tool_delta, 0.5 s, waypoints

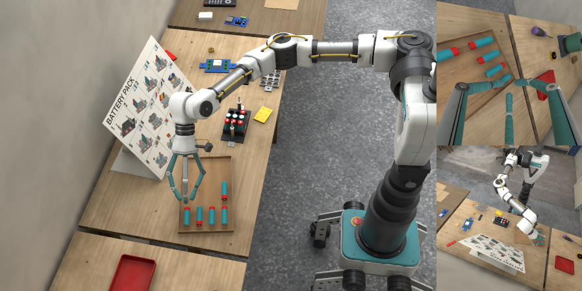R -178 1290 799, -5 77 -64, -82 -40 -41, 27, tips 0 -20 199, 17 10 200, -17 10 200. Base. Camera 2176, -5 79 61, 100 6 0

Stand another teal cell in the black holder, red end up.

R470478552500500505500t500501500i499499500m501499500 B500500500
